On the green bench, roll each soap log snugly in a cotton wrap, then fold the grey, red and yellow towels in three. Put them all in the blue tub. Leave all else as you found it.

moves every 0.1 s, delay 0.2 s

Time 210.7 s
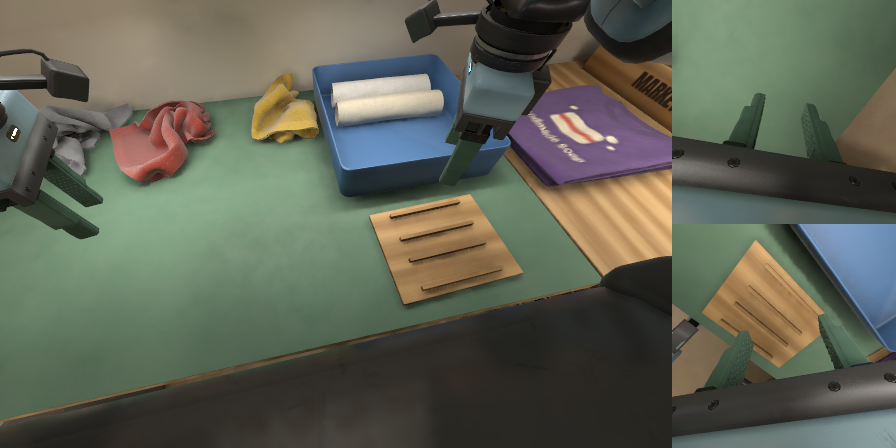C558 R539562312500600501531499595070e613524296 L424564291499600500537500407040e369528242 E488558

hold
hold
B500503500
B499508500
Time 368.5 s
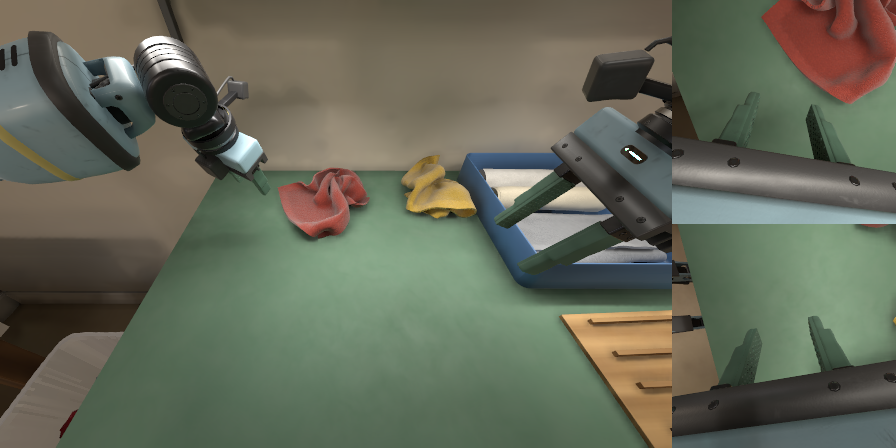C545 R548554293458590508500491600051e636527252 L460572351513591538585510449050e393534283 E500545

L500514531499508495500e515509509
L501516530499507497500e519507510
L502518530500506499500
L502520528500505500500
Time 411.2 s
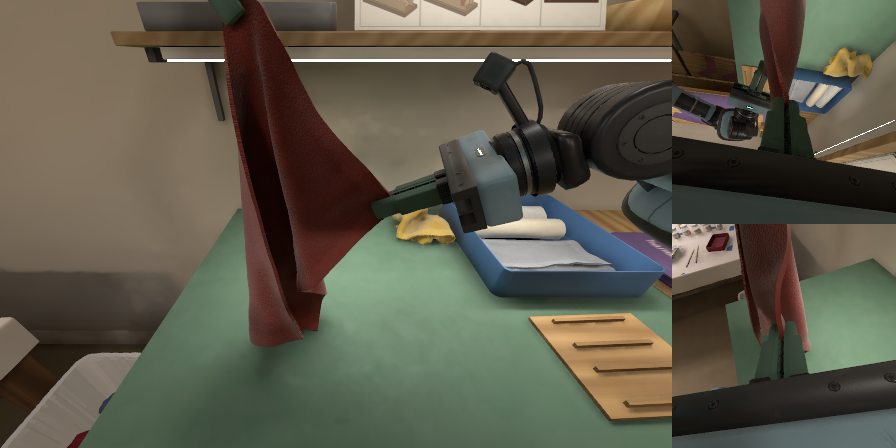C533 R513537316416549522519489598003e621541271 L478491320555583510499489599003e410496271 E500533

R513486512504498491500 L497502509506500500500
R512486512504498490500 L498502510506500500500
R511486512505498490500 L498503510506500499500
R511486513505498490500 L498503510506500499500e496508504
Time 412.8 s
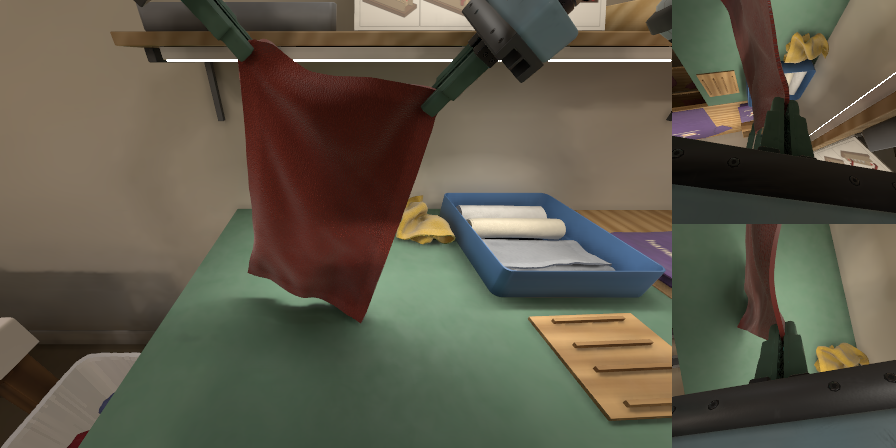C533 R529512338449579535500459591003e602515277 L474497339557575534499459591003e404505274 E500533

R502490516505503495500 L499506514505500500500
R502491516505503495500 L499506514505500500500
R501491515505502495500 L499505514505500500500
R501492514505502496500 L498505513504500500500
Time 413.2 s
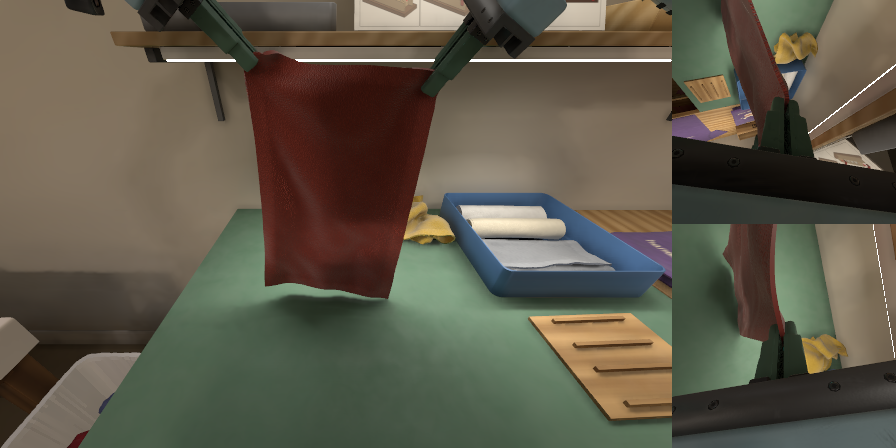C533 R530507345457580542500453588003e596510278 L474500345557572539500453588003e404507276 E500533

R500492513505503497500 L498505513504500500500
R501493512504503497500 L499505512504500500500
R500494510503502497500 L500504510504500500500
R501497507502501498500 L499502506
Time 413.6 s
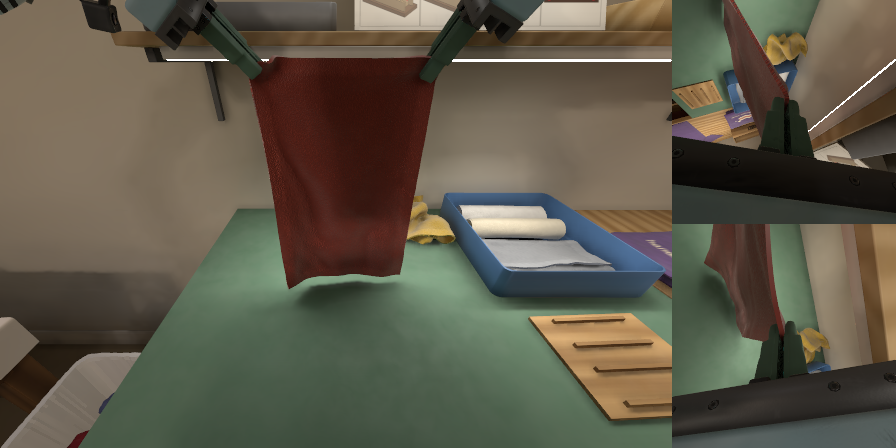C533 R530504351463579549500448585003e591507279 L473502351557570543500447585003e405509277 E500533

R500499502
R500499500501500500500
hold
hold
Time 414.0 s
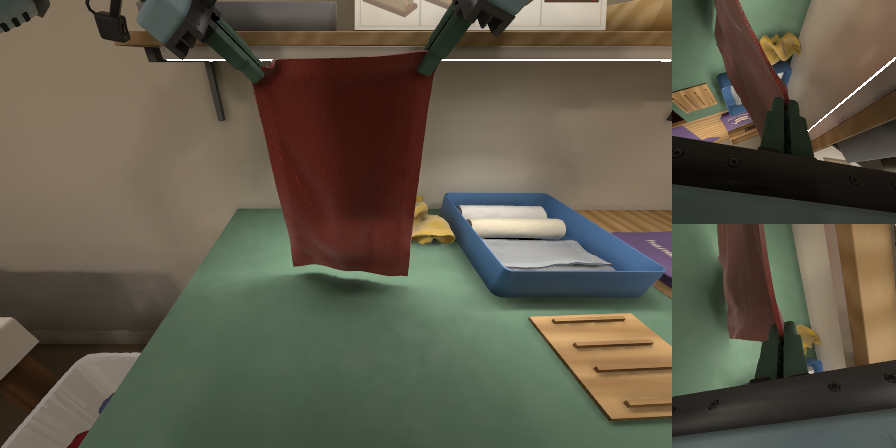C533 R530503353466579551500446584003e589506279 L473503353557568545500445584003e405510277 E500533

L500500500
hold
hold
hold
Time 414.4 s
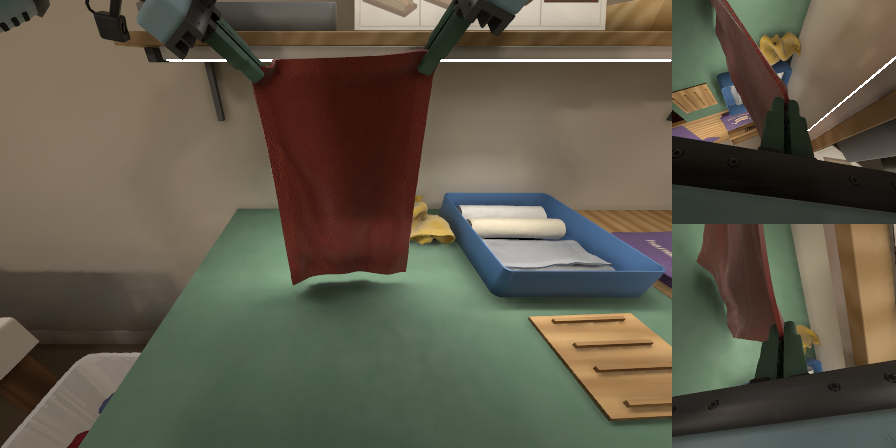C533 R530503353466579551500446584003e589506279 L473503353557569545500445584003e405510277 E500533

hold
hold
hold
hold
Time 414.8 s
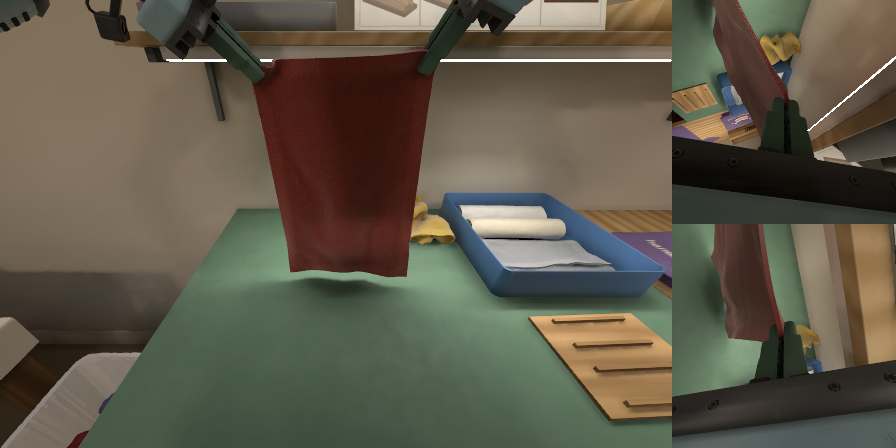C533 R530503353466579551500446584003e589506279 L473503353557569545500445584003e405510277 E500533

hold
hold
hold
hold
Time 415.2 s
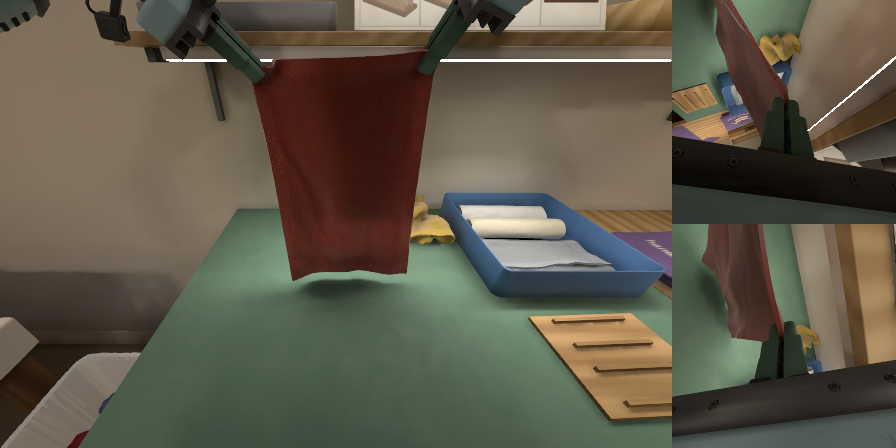C533 R530503353466579551500446584003e589506279 L473503353557569545500445584003e405510277 E500533

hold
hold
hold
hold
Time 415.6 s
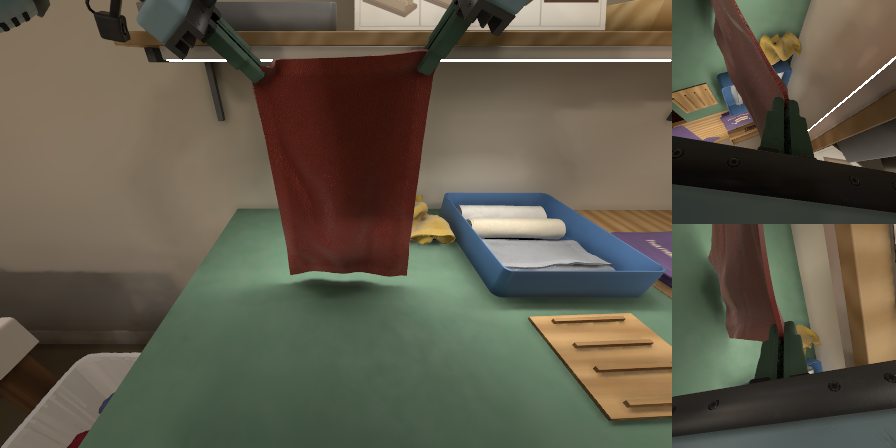C533 R530503353466579551500446584003e589506279 L473503353557569545500445584003e405510277 E500533

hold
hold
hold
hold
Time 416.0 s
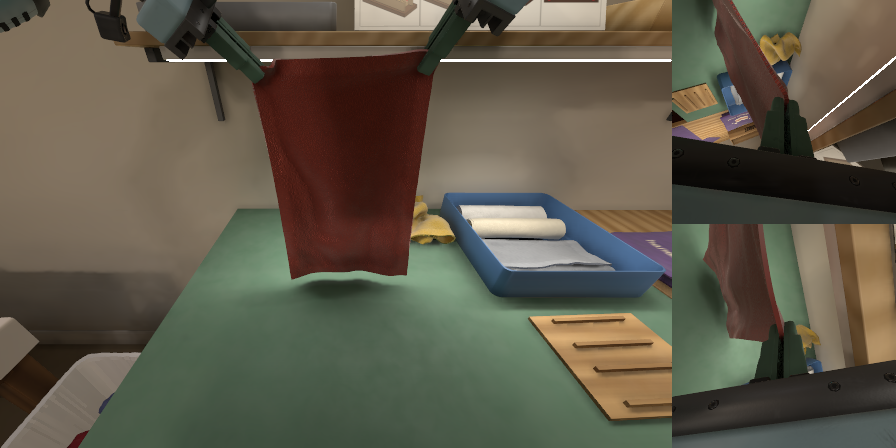C533 R530503353466579551500446584003e589506279 L473503353557569545500445584003e405510277 E500533

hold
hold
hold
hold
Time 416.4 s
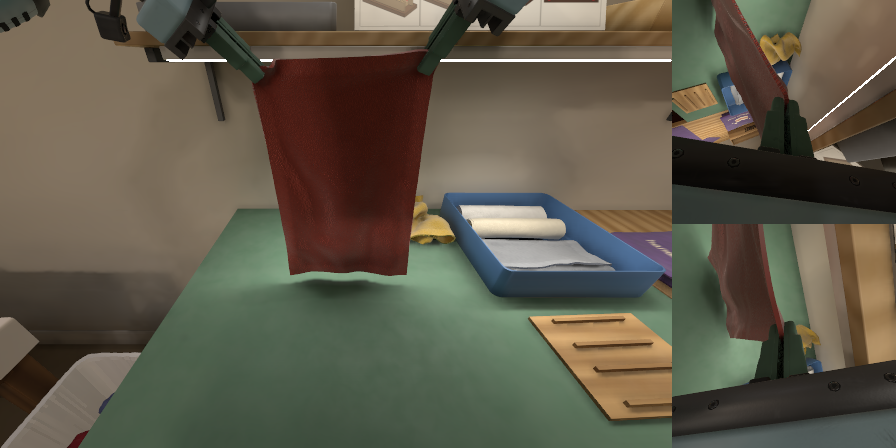C533 R530503353466579551500446584003e589506279 L473503353557569545500445584003e405510277 E500533

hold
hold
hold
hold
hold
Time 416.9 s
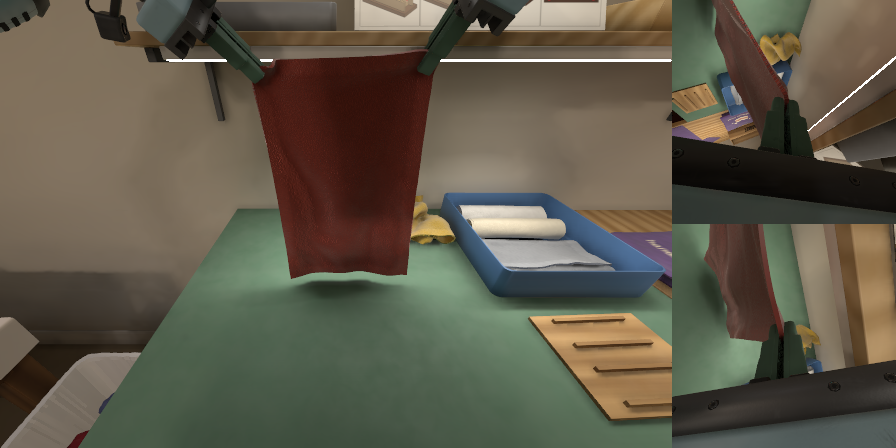C533 R530503353466579551500446584003e589506279 L473503353557569545500445584003e405510277 E500533

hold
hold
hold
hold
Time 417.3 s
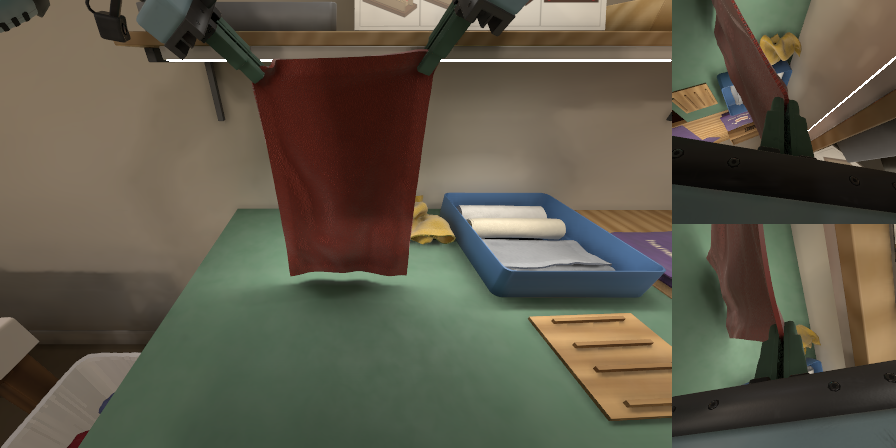C533 R530503353466579551500446584003e589506279 L473503353557569545500445584003e405510277 E500533

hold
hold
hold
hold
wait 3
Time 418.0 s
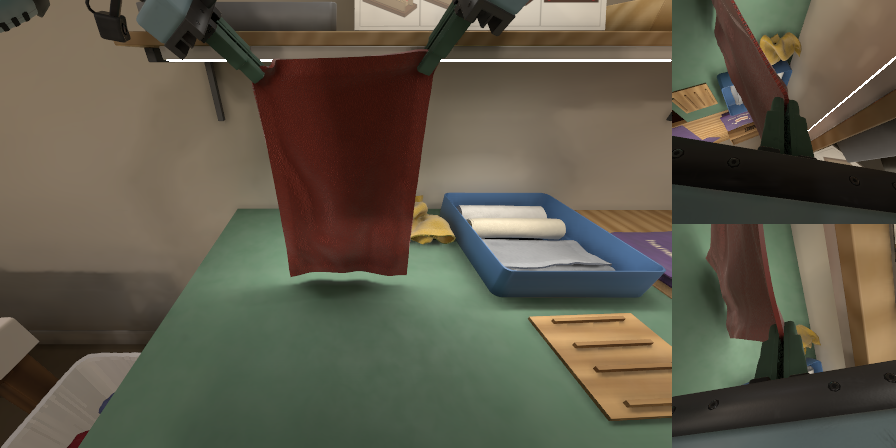C533 R530503353466579551500446584003e589506279 L473503353557569545500445584003e405510277 E500533

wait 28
E500501
E500512
E500532
E500548
E500547
hold
hold
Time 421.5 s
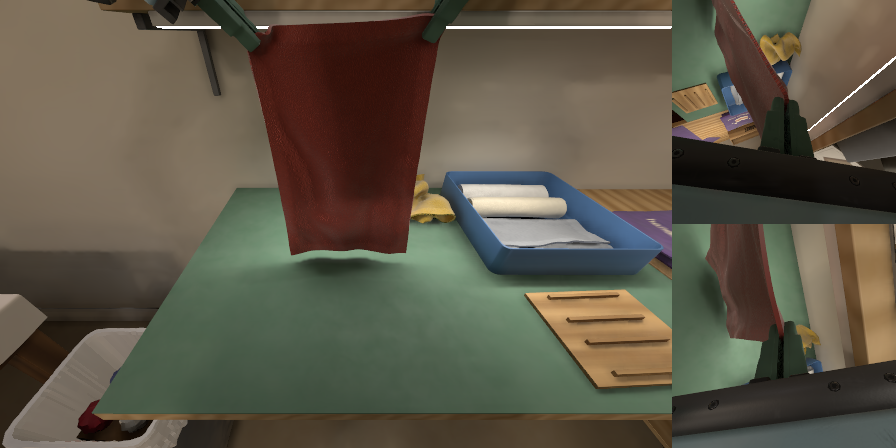C541 R530500354466579551500446584003e589503280 L473500354557569545500445584003e405507278 E500541

hold
hold
hold
hold
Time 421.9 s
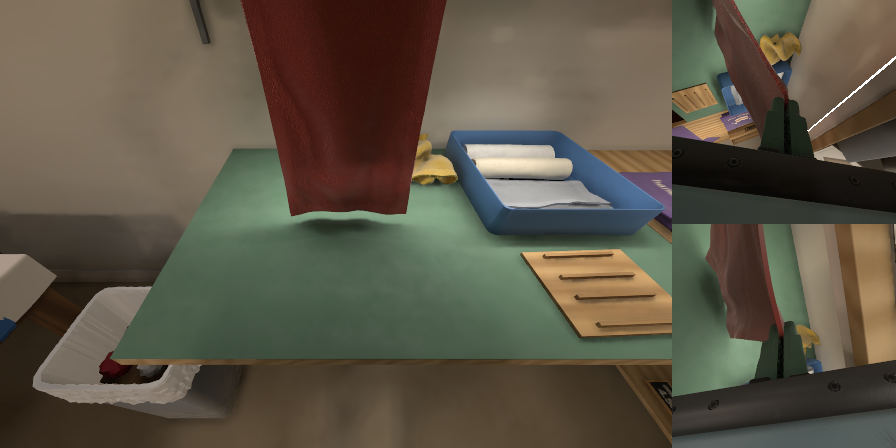C545 R530498355466579551500446584003e589502281 L473498355557569545500445584003e405505279 E500545

hold
R500506498 L500501498499500500500
R500511496499500500500e509503498 L500502495
R501514494498500500500 L500504493498500500500
R501514492498500500500 L499506492498500500500
R500515490498500500500 L500510490497500500500e490502495
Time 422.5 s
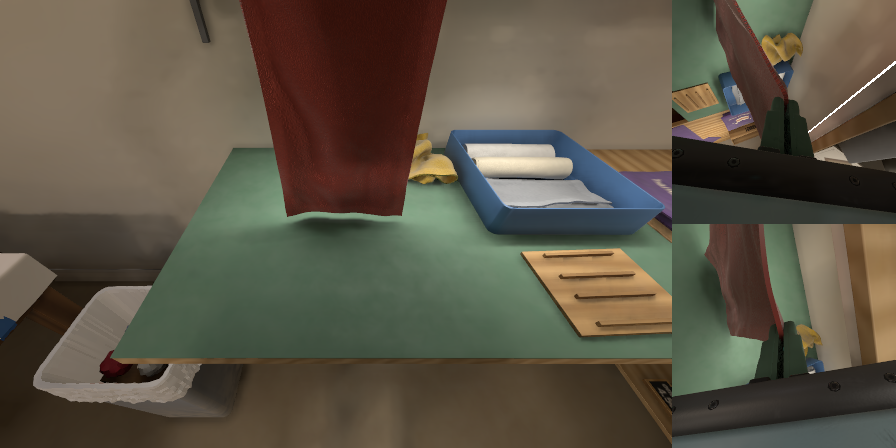C545 R530501354466580550500447585003e592503280 L473499354557569544500446584003e403505279 E500545

R500515487497500500500 L500513488497500500500
R500515485496500500500 L500515485496500500500
R500516483496500500500 L500519482496500500500
R500517482495499500500 L500520481495500500500
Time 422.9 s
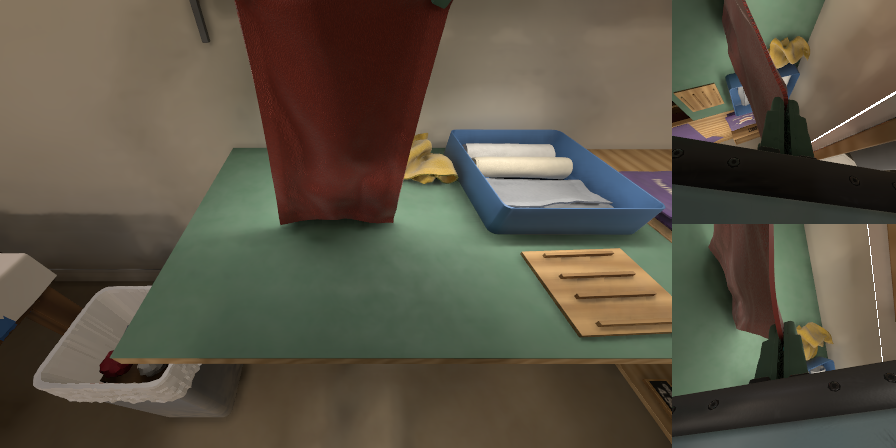C545 R530508349466581547500450587003e597506280 L473504349557571541500450587003e399507277 E500545

R500517482495499500500 L500520482495500500500
R500518481494500500500 L500520481494500500500
R500519481494500500500 L500520480494501500500
R500519481494500500500 L500520481494501500500
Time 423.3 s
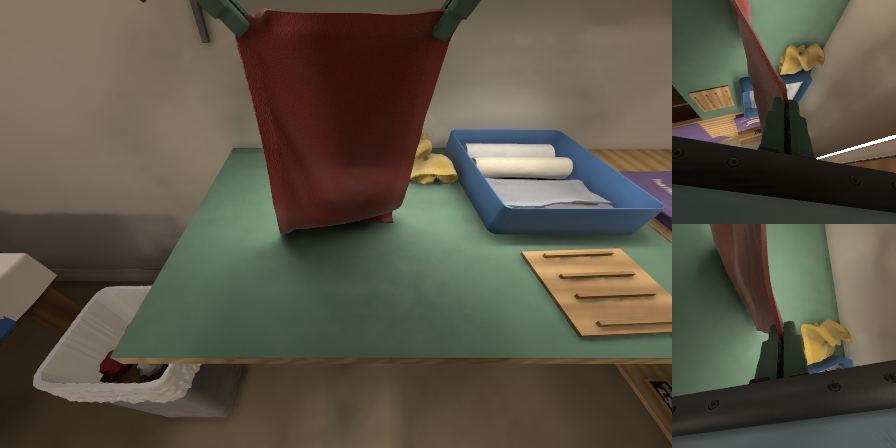C545 R530515341466584541500456590003e602510279 L473512341557574536499456590003e392511275 E500545

R500520481494500500500e510505496 L500520481494500500500e489505494
R499521480493500500500 L500519480494500500500
R500520480493500500500 L500518480494500500500
R500521480493499500500 L500519480493500500500
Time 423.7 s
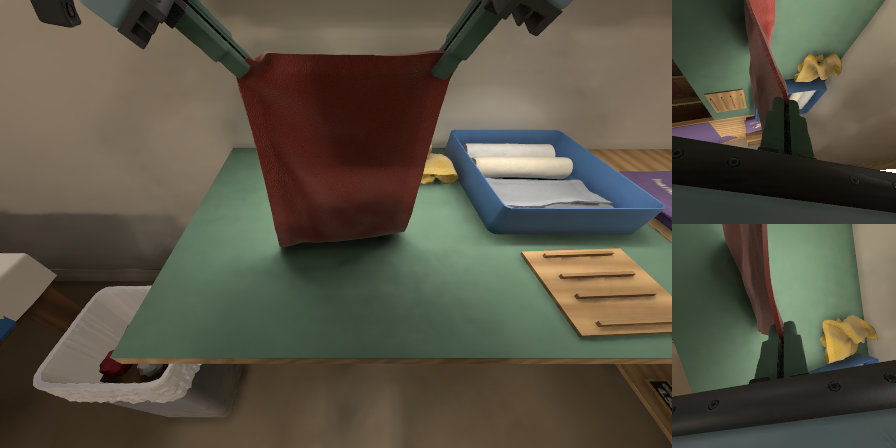C545 R530524333466588534500464593003e607513277 L473521332557576530499464593003e387514273 E500545

R501522480494500500500 L499520480493500500500
R500522480493500500500 L500520480493500500500
R500521480493500500500 L500519480494500500500
R500522480493500500500 L500519480494501500500
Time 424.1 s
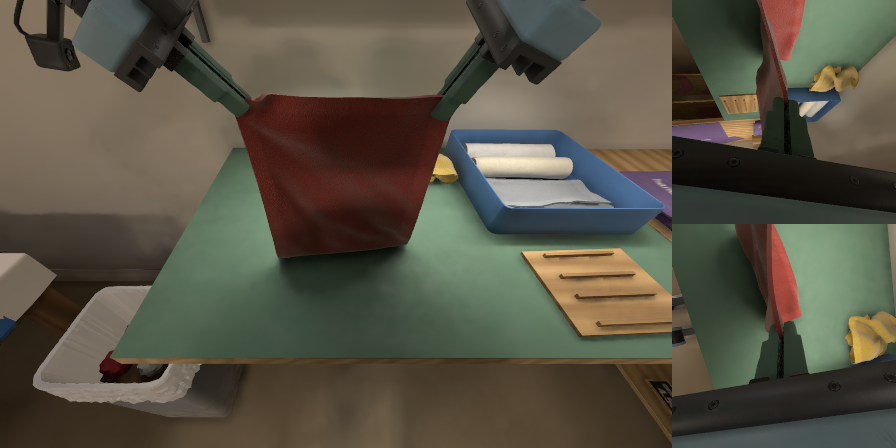C545 R530533324466590526500472596003e611518277 L473530324557579522499473596003e383518271 E500545

R500522480494500500500 L499520480494501500500
R500521481494500500500e507505496 L500520480494500500500
R500520481494500500500 L500520480494500500500
R500519481494499500500 L500519480494500500500e493504494
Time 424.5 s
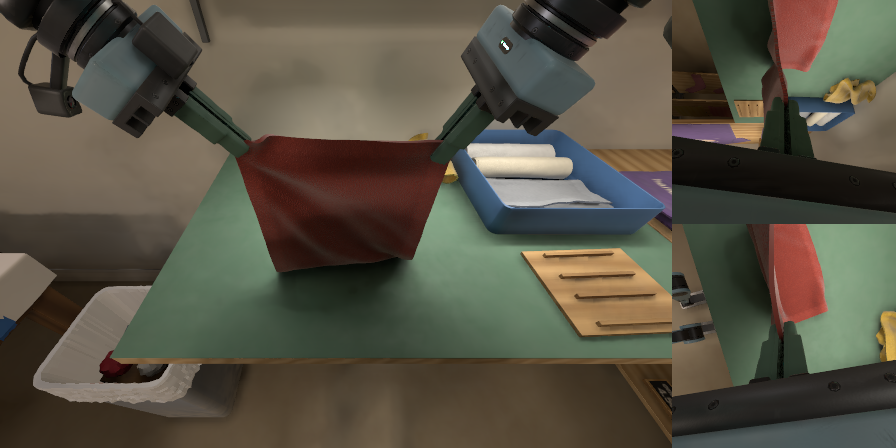C545 R530543315466592518500481598003e614521275 L473538315558580515500482598003e379522268 E500545

R500520481494499500500 L500519481494500500500
R500518482494500500500 L500518482494500500500
R500518482494500500500 L500519482495500500500
R500518483494500500500 L500518482495500500500
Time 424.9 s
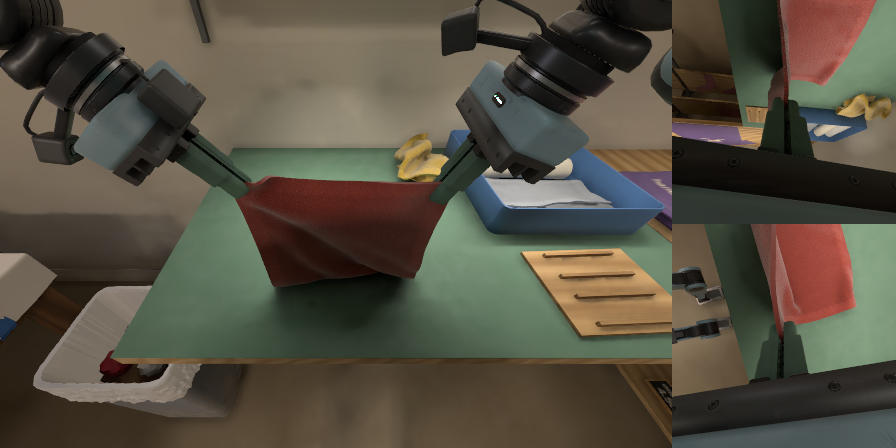C545 R530551307466593510499489599003e617525274 L473547307558581508499490600003e376524266 E500545

R500517484495500500500 L500516483495501500500
R500515485496500500500 L500515485495500500500
R500514485495500500500 L500515486495500500500
R500513487495500500500 L500514486496500500500
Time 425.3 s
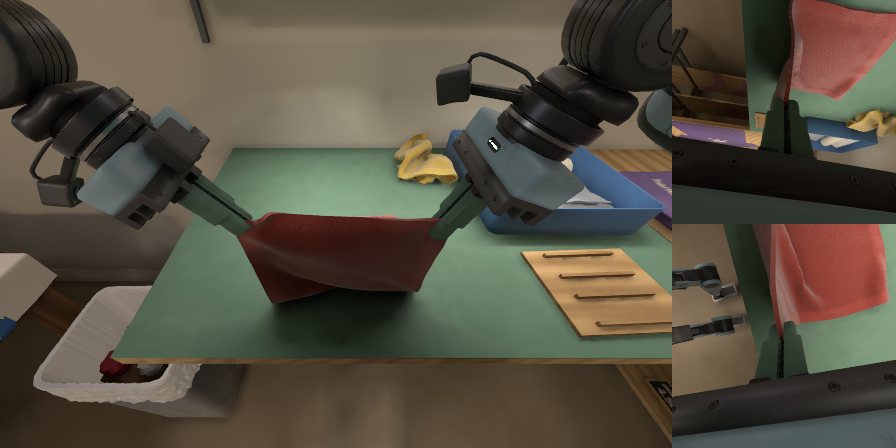C545 R530559300466594503500497600003e619529273 L473555299558582502500497600003e374528264 E500545

R500513488496500500500 L500513487496500500500
R500511489497500500500 L500511489497500500500
R500509490497500500500 L500510490497500500500
R500505494
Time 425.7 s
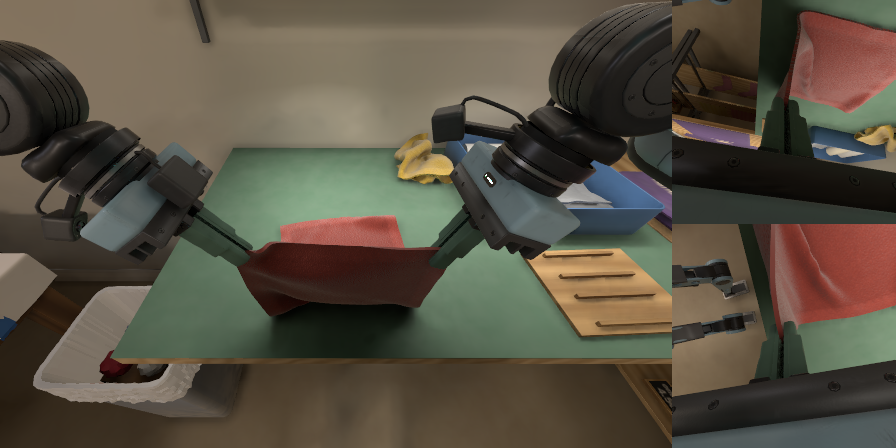C545 R530565294466594497500503600003e621532272 L473561294558582498499503600003e372530263 E500545

R500502498 L500502498
R500500500499500500500
hold
hold
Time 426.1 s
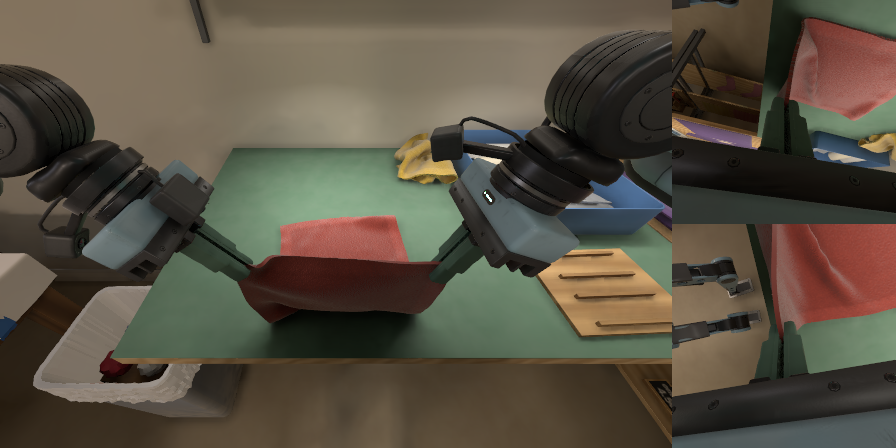C545 R530566292466594495500505600003e621532272 L473563291558582496499505600003e372531263 E500545

hold
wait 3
R500495501 L500495502
R500490502501500500500e499491499 L500490503501500500500
R500487503 L500487503
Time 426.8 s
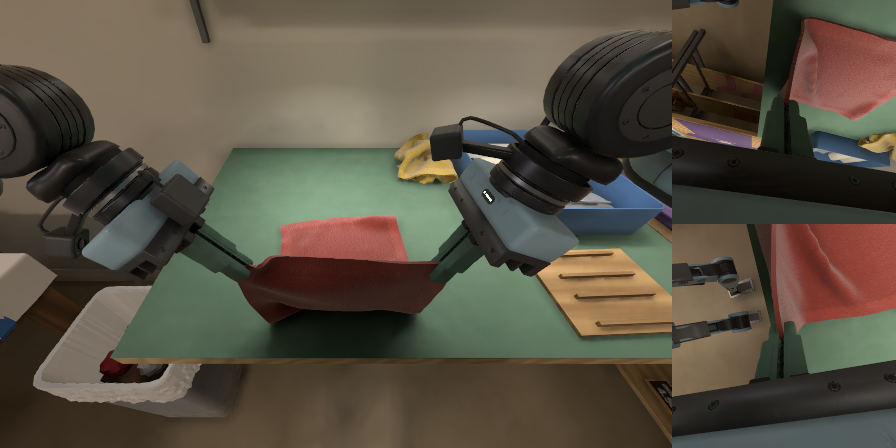C545 R530566292466594495500505600003e621532272 L473562292558582496499505600003e372531263 E500545

R500485503501500500500 L500486503501500500500e502491500
R500484504 L500484504
R500482504501500500500 L500482504501500500500
R500481504501500500500 L500481505502500500500
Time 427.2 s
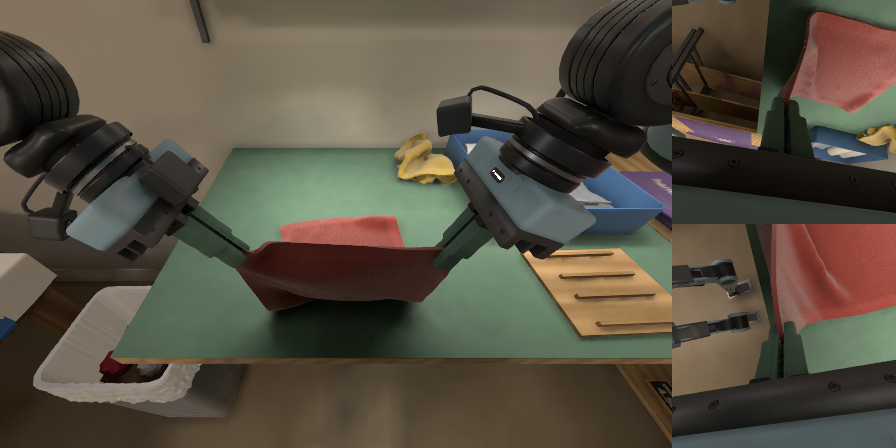C545 R530559293466594497500503600003e620528272 L473555293558582497499504600003e373527263 E500545

R500481504501500500500 L500480505502500500500
R500479505502500500500 L500480505
R500478505 L500479506501500500500
R500478506501500500500 L500478506
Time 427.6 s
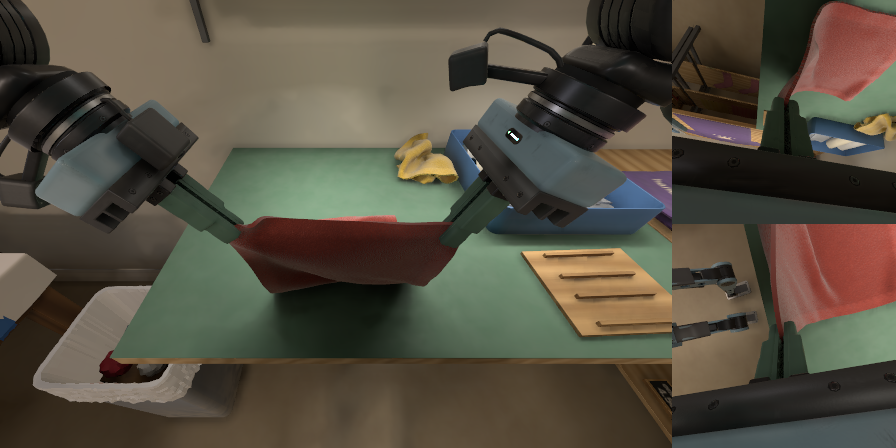C545 R530550295466594499500501600003e618524273 L473547295558582499499501600003e375524264 E500545

R500477506e494487501 L500477506501500500500
R500476506e493486501 L500477506
R500476505e493487501 L500476506501500500500
R500476506 L500477506
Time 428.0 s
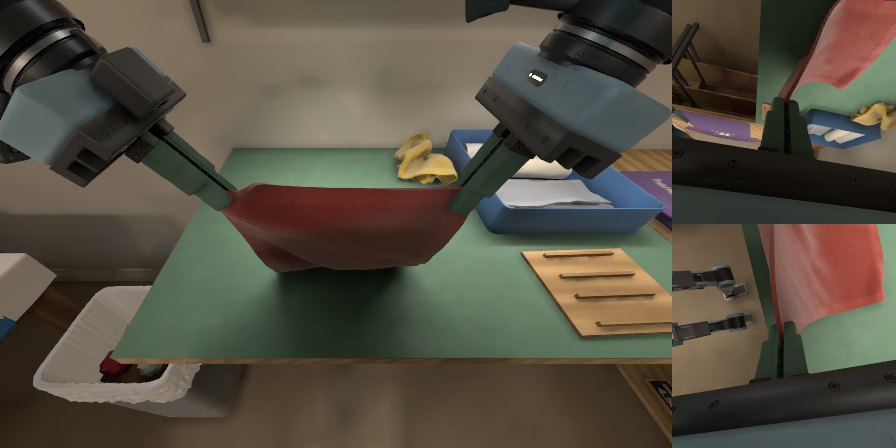C545 R530540298466594500500500600003e616519273 L473537298558582500500500600003e377520265 E500545

R500475506 L500476506
R500475506 L500476506e508486502
R500476505 L500476506
R500475504 L500476506
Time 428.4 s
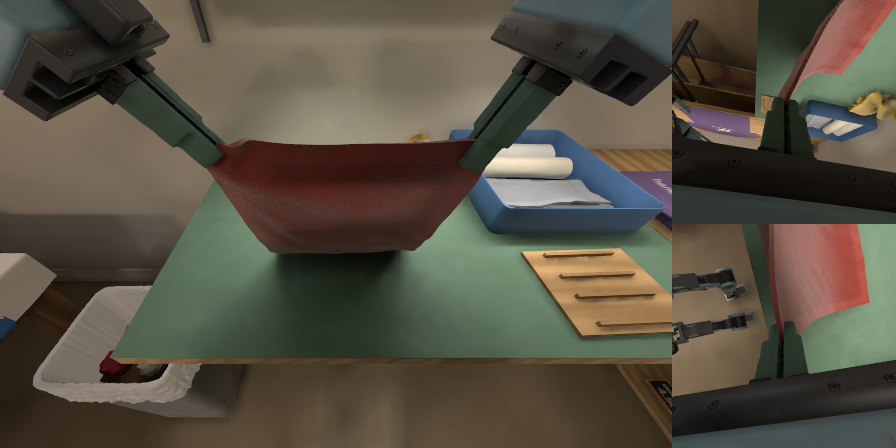C545 R530530301466594500500500600003e612514274 L473527300558582501500499600003e380515267 E500545

R500476505 L500476505499500500500
R499476505 L500476505
R500477504 L500477504
R500477503e491486498 L500478504
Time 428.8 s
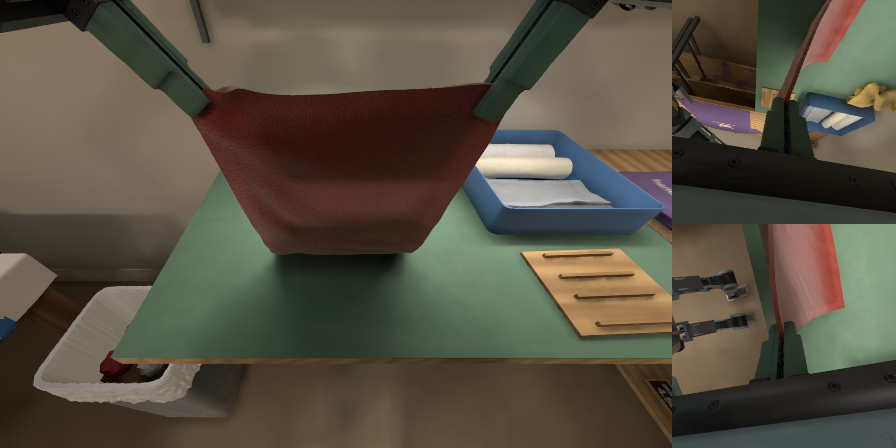C545 R530519303466594500500500600003e608509275 L473516303558582500500500600003e385510268 E500545

R500477502 L501478503
R500479502 L501479502
R500480502 L500480503
R500481502 L500482503
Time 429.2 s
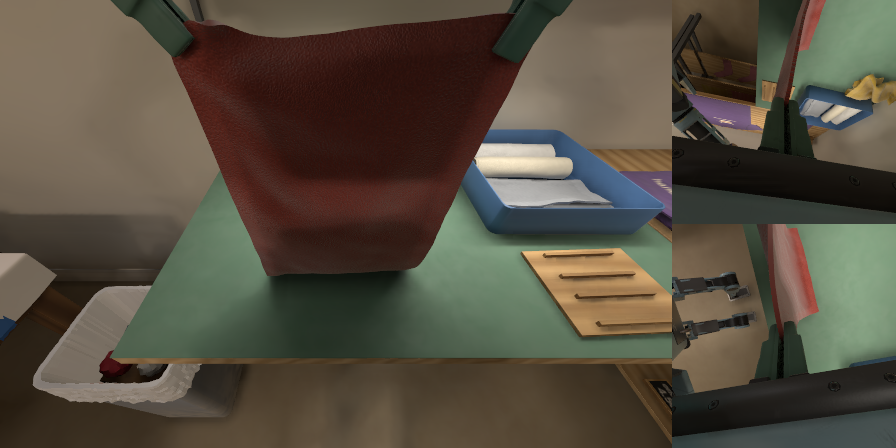C545 R530509304466594500500500600003e604504275 L473506304558582500500500600003e389506269 E500545

R500481502 L500482502e508488498
R500482502 L500483502
R500485501 L500485501
R499487501 L500487501
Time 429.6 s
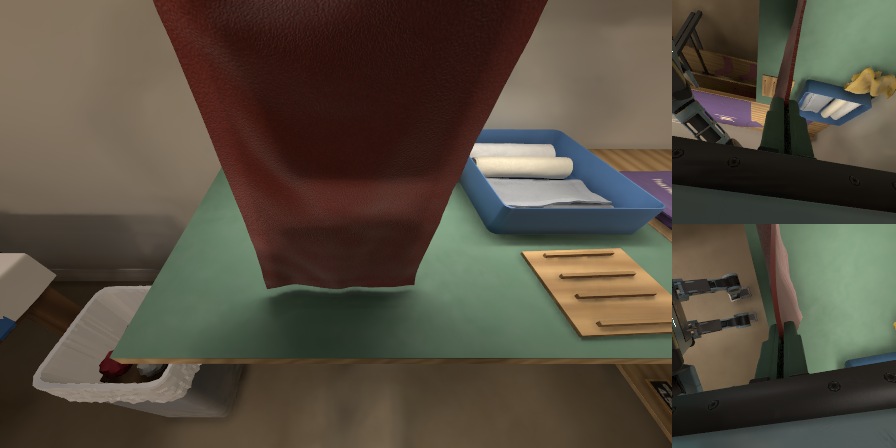C545 R530501305466594500500500600003e599499275 L473498305558582500500500600003e392501269 E500545

R500489501 L500489501
R500493500 L500493501
hold
L500500500
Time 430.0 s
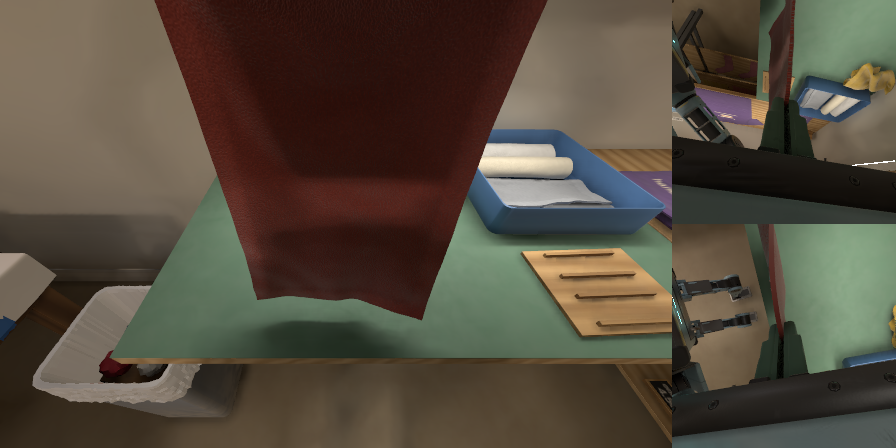C545 R530496305466594500500500600003e596497274 L473493305558582500500500600003e395499269 E500545

hold
hold
hold
hold
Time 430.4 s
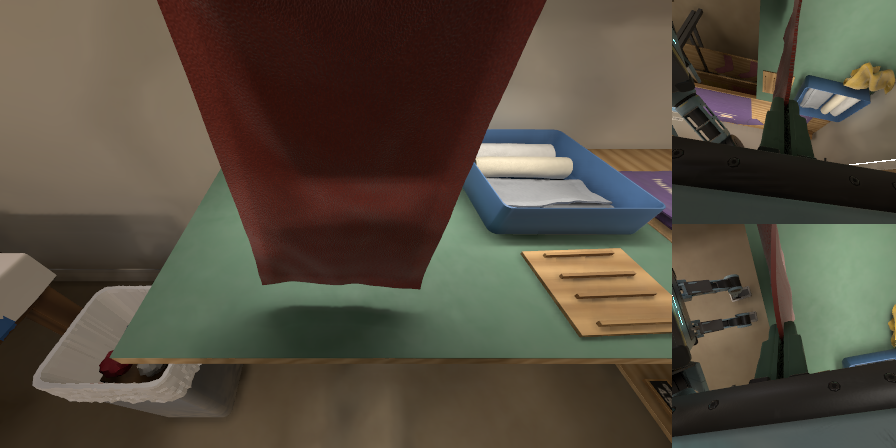C545 R530496305466594500500500600003e596497274 L473493305558582500500500600003e395499269 E500545

hold
hold
hold
hold
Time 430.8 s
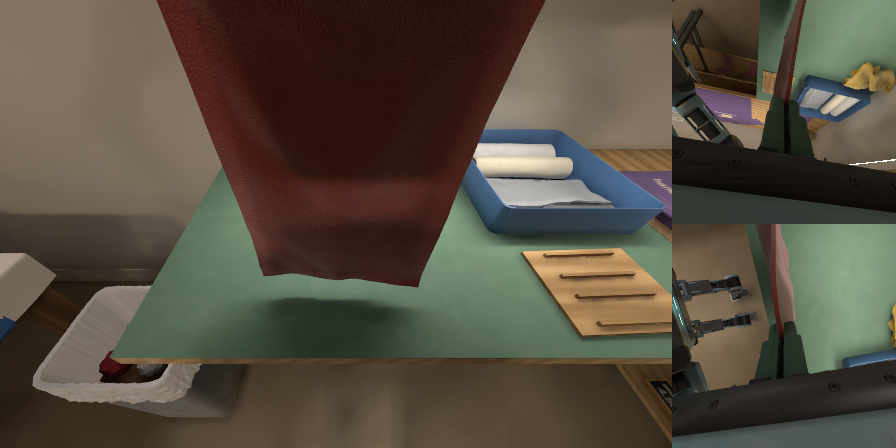C545 R530496305466594500500500600003e596497274 L473493305558582500500500600003e395499269 E500545

hold
hold
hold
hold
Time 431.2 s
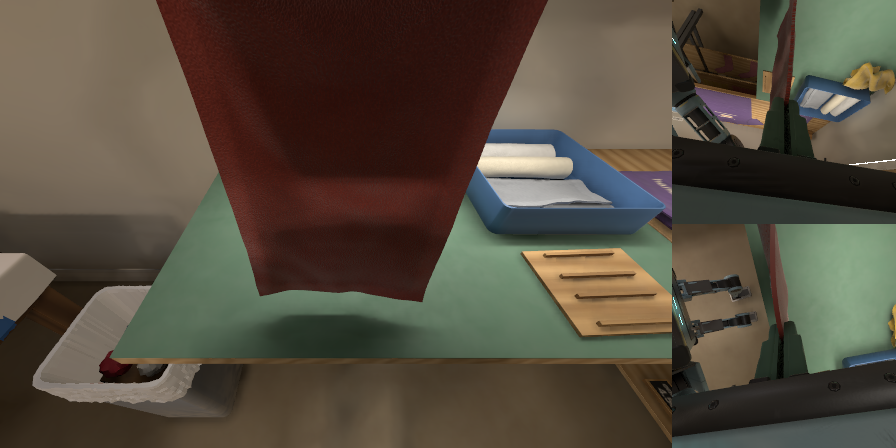C545 R530496305466594500500500600003e596497274 L473493305558582500500500600003e395499269 E500545

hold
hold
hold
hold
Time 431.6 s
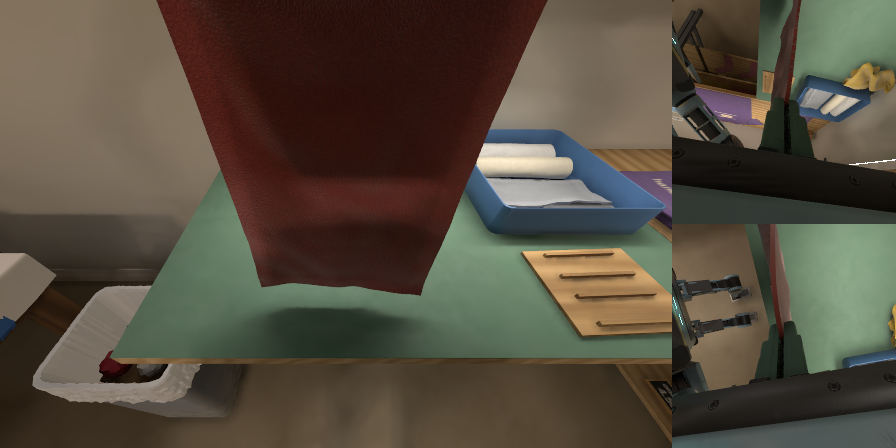C545 R530496305466594500500500600003e596497274 L473493305558582500500500600003e395499269 E500545

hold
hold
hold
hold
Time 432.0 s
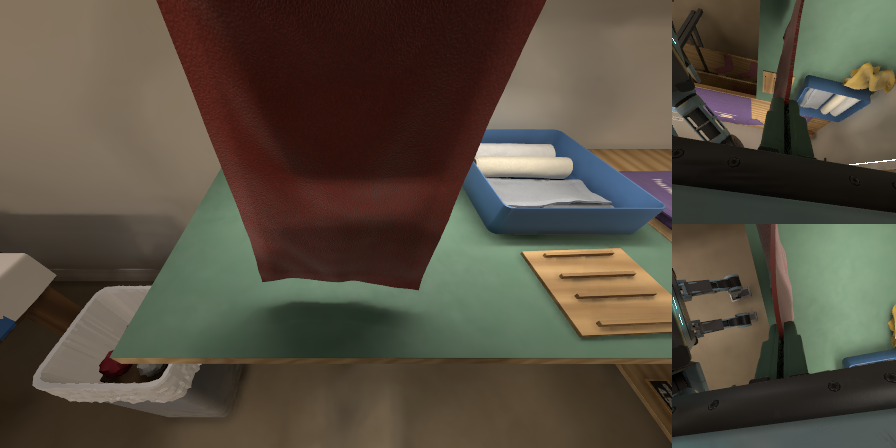C545 R530496305466594500500500600003e596497274 L473493305558582500500500600003e395499269 E500545

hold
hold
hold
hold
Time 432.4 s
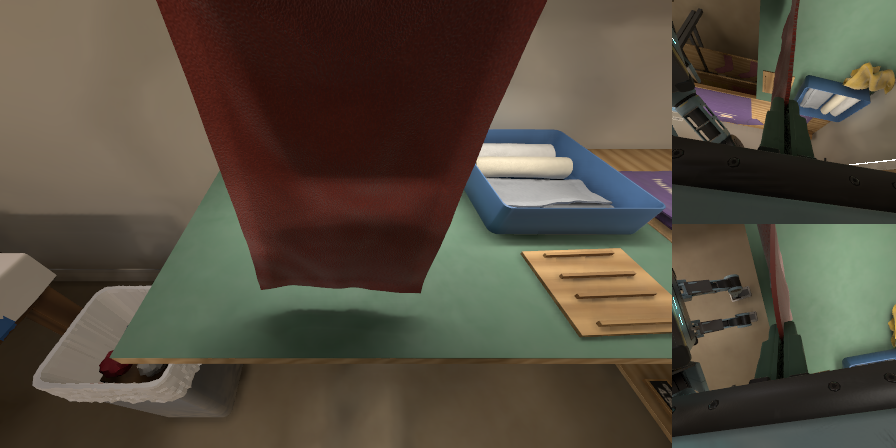C545 R530496305466594500500500600003e596497274 L473493305558582500500500600003e395499269 E500545

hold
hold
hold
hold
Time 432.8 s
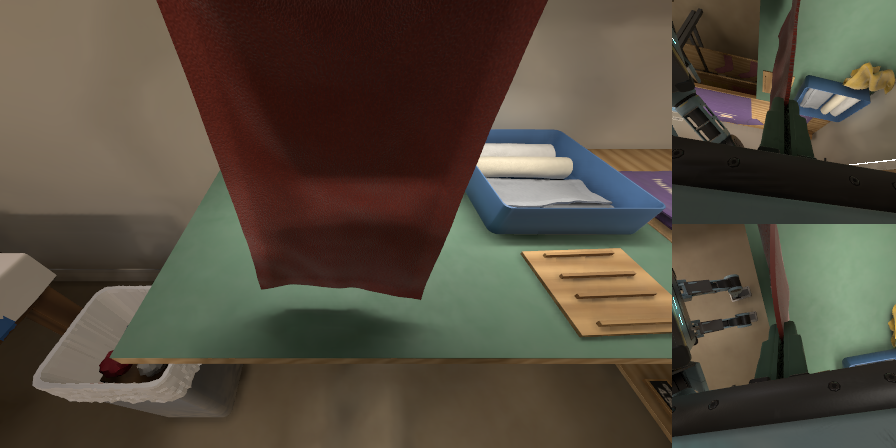C545 R530496305466594500500500600003e596497274 L473493305558582500500500600003e395499269 E500545

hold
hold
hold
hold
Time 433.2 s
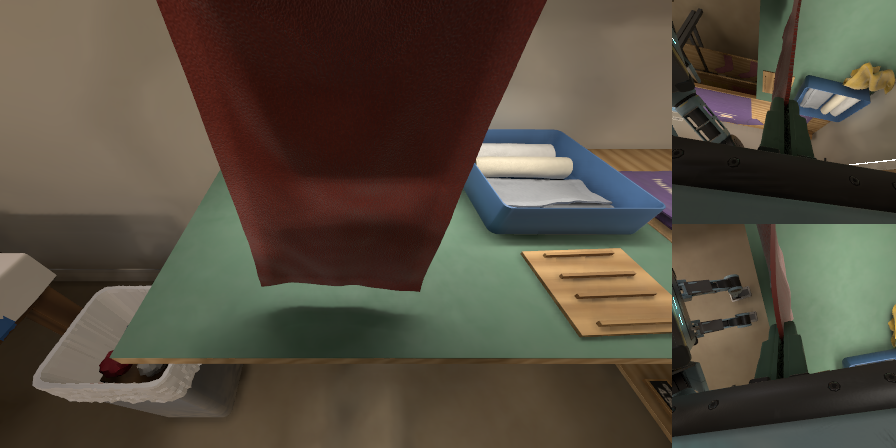C545 R530496305466594500500500600003e596497274 L473493305558582500500500600003e395499269 E500545

R500504503 L500504502
R500508505 L500509505
R500510507501500500500e505504500 L500512507501500500500
R500511508e505504500 L500512508
R500510509501500500500 L500511508501500500500
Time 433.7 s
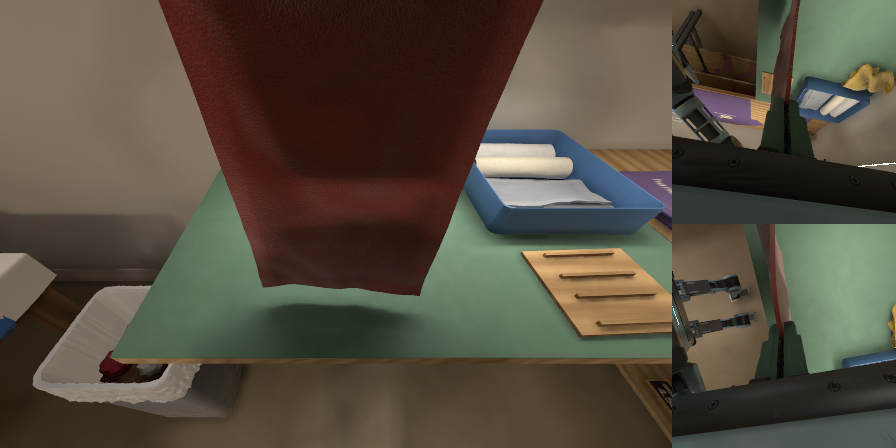C545 R530499307466594501500499600003e597498275 L473497307558582501500499600003e394500270 E500545

R500510511501500500500 L500511511502500500500
R500510513502500500500 L500510514503500500500
R500510515503500500500 L500510515503499500500
R500509517504500500500 L500510517503499500500
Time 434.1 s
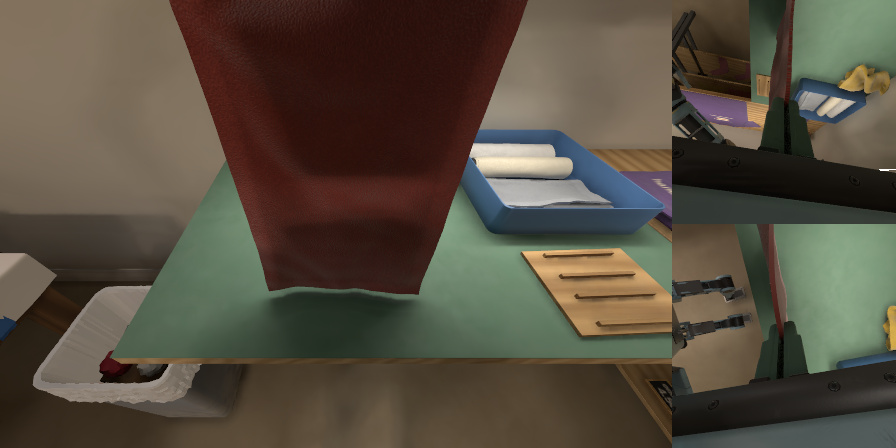C545 R530503312466594503500497600003e598501276 L473501312558582503500496600003e394503271 E500545

R500509519504500500500 L500509518504500500500
R500510520504500500500 L499509519505500500500
R500511519504500500500 L500511519505500501500
R500511519505500500500 L500512519504500500500
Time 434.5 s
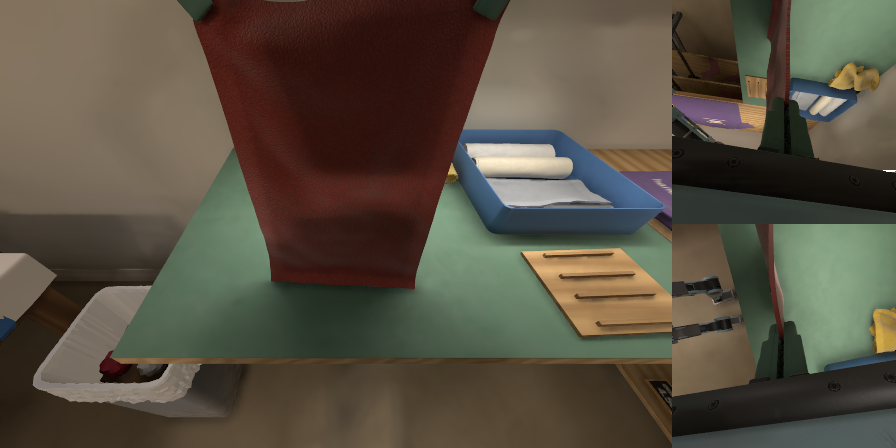C545 R530508320466594508500492600003e597503278 L473506320558581508499491600003e394505273 E500545

R500513519505500500500e502505502 L500512518504500500500
R500514518504500500500e503505501 L499514518504500500500
R500515518504500500500 L500516518504500500500
R500516518504500500500 L500517518504500500500
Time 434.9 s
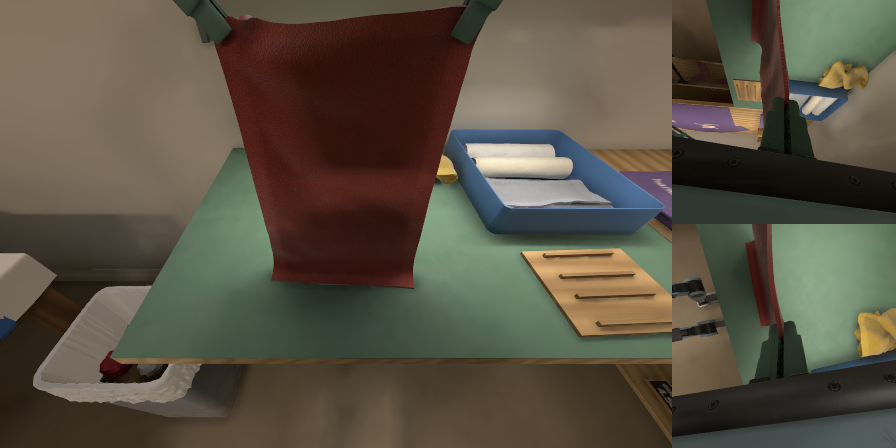C545 R530514328466593514499485599003e598506279 L473511328557581513500485599003e395509276 E500545

R501518518504500500500 L500517517504500500500e500505503
R501518517504500500500 L500518517504500500500
R500519517504500500500 L500518516503500500500
R500519517504500500500 L499519516503500500500
